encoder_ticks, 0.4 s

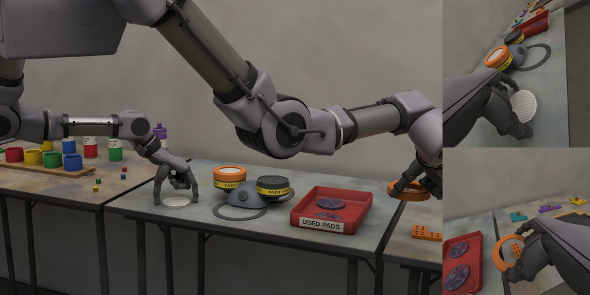R joints 38 -2 56 34 -58 6, 681 -122 121, -6 62 -78, 100 1 -7, 51, tips 15 4 125, 25 95 126, 5 45 63, -12 43 56, -28 40 51. L joints -21 25 107 32 -48 -9, 367 356 13, -1 -5 -100, -97 24 0, 55, tips 16 1 124, 25 -94 126, 5 -44 74, -11 -40 66, -27 -37 60. Torso joints 531. Base. Camera -214 -929 499, 47 85 -24, 87 -49 -1
2476,2027,2681,2433,1384,2116,51,15,4,125,25,95,126,5,45,63,-12,43,56,-28,40,51,1815,2333,3264,2410,1497,1945,55,16,1,124,25,-94,126,5,-44,74,-11,-40,66,-27,-37,60,531,0,0,2048

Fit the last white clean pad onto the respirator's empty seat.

2475,2027,2683,2432,1383,2117,37,21,48,117,20,41,116,5,45,63,-12,42,56,-27,40,51,1814,2332,3262,2410,1499,1943,30,15,-13,124,23,-81,126,5,-44,71,-11,-40,63,-27,-37,58,531,0,0,2048
